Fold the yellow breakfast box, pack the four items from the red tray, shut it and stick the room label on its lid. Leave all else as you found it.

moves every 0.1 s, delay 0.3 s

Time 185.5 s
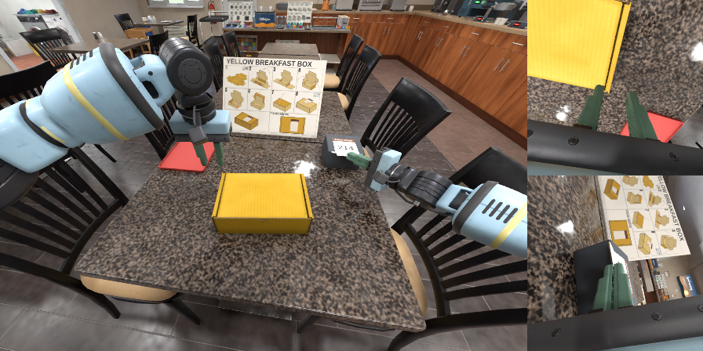C544 R570594371447516583503402521000e630567257 L470576340501600509400500502030e408540292 E500544

R498480485
R498470480
R495466476
R491466473
R481471471500498500500
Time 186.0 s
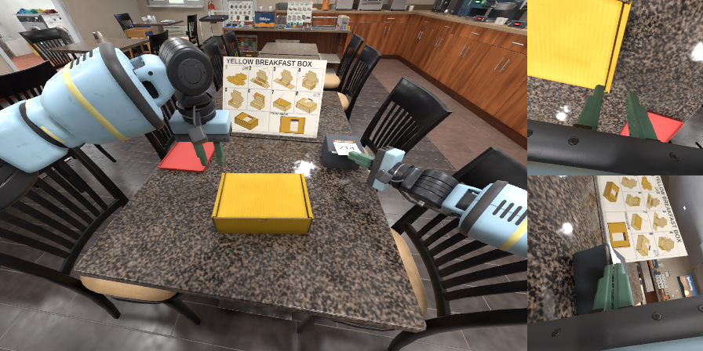C544 R569588367447517583503402522000e633563253 L470576340501600509400501502030e408540292 E500544

R467479471500497500500e501508493
R455487472500496500500e494522500 L500500500
R448493473500495500500e488528507
R445496474500495500500e483532512
R445497473500495501500e478532515
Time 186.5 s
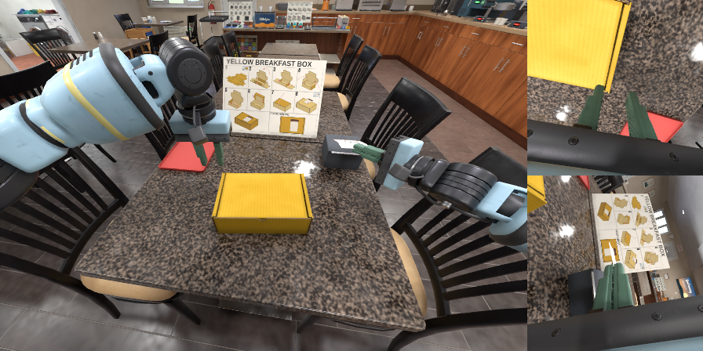C544 R558574351444517581502403522000e636565247 L470576341501600509400501502030e408540292 E500544

R447499474500496501500e474534515
R451500477500497500500e469537515
R454503479e464539513
R457505481e461539509
R462505483e462533507
